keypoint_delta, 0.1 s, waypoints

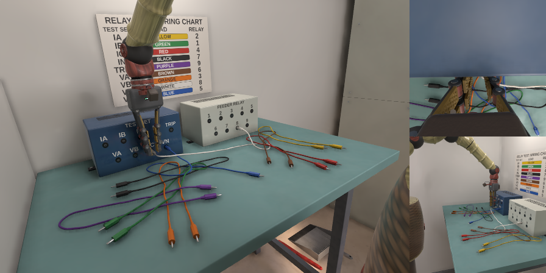R -178 241 647, 0 100 -1, 84 0 55, 22. Base. Camera 309, -2 32 95, 100 7 0

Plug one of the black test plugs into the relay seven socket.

R493474470493501480509501522 B500500500
